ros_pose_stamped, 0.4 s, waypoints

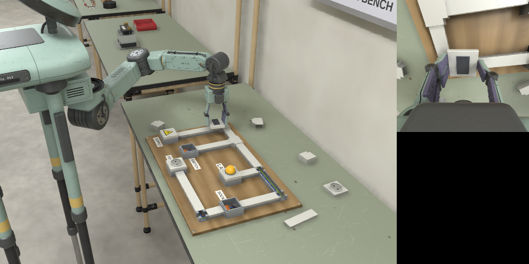R 697 -100 73, 1 1 -100, -96 30 0, 57. Base. Camera -81 -1289 876, 43 74 -52, 86 -50 0
pose: {position: {x: 0.6973, y: -0.0997, z: 0.0731}, orientation: {x: -0.594, y: 0.805, z: 0.001, w: 0.004}}
gripper: {position: 0.0571}
base: {forward: 0.0000, left: 0.0000, turn_left: 0.000}

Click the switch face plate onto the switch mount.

pose: {position: {x: 0.6240, y: -0.1322, z: 0.0725}, orientation: {x: -0.308, y: 0.951, z: -0.001, w: -0.002}}
gripper: {position: 0.0476}
base: {forward: 0.0006, left: 0.0002, turn_left: 0.000}
